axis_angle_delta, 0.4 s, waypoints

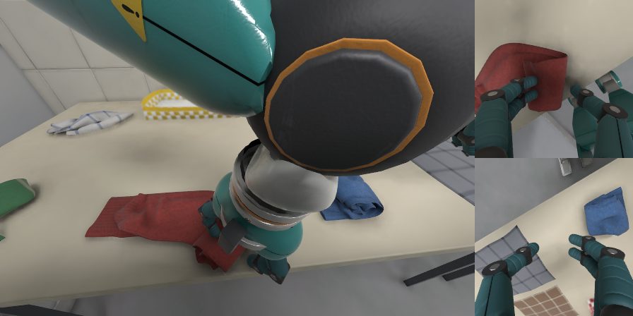R 367 -355 927, 0 -1 -100, 33 94 -1, 45, tips 0 -32 146, 12 30 147, -12 30 147. L 293 1 806, 15 16 -98, -65 -73 -22, 50, tips 0 34 145, 12 -33 147, -12 -33 146. Base. Head 0 40. Camera 193 0 1050, 77 0 -64, 0 -100 0

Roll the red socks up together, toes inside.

right position: 0.0 0.0 0.0; gripper: 4.5; thumb: 0.0 0.0 0.0; index: 0.0 0.0 0.0; middle: 0.0 0.0 0.0
left position: 0.1 0.2 -0.2; rotation: 0.61 -0.79 -0.05 0.7; gripper: 4.5; thumb: 0.0 -0.4 -0.1; index: 0.0 0.4 -0.1; middle: 0.0 0.3 -0.1
base: 0.0 0.0 0.0
head: -1.0 0.2
